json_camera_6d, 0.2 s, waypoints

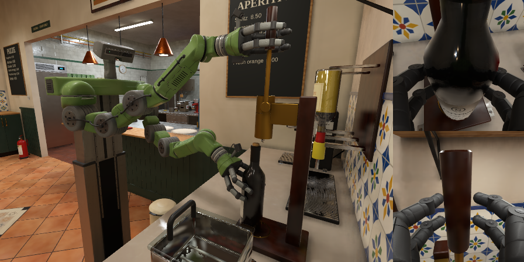R 215 -235 505, 80 12 -59, -60 15 -78, 40, tips 18 -27 147, 18 28 147, -18 28 147, -18 -28 147. L 184 191 656, 60 62 -51, -71 13 -69, 59, tips 18 39 146, 18 -36 146, -18 -38 146, -18 41 146. Camera 474, 0 -98 -20
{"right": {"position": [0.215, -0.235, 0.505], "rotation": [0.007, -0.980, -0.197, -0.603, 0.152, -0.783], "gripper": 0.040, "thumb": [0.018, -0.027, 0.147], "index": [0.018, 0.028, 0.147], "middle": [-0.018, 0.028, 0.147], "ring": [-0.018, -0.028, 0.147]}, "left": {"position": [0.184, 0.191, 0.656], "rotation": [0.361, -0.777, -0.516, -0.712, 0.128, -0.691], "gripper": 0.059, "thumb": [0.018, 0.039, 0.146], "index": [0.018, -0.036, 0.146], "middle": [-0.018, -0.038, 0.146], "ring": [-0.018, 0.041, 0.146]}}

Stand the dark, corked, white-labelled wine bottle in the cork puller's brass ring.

{"right": {"position": [0.215, -0.237, 0.504], "rotation": [0.005, -0.981, -0.195, -0.602, 0.152, -0.783], "gripper": 0.031, "thumb": [0.018, -0.022, 0.147], "index": [0.018, 0.023, 0.147], "middle": [-0.018, 0.023, 0.147], "ring": [-0.018, -0.023, 0.147]}, "left": {"position": [0.198, 0.188, 0.653], "rotation": [0.367, -0.778, -0.510, -0.709, 0.121, -0.695], "gripper": 0.045, "thumb": [0.018, 0.014, 0.140], "index": [0.018, 0.002, 0.133], "middle": [-0.018, 0.000, 0.134], "ring": [-0.018, 0.004, 0.135]}}
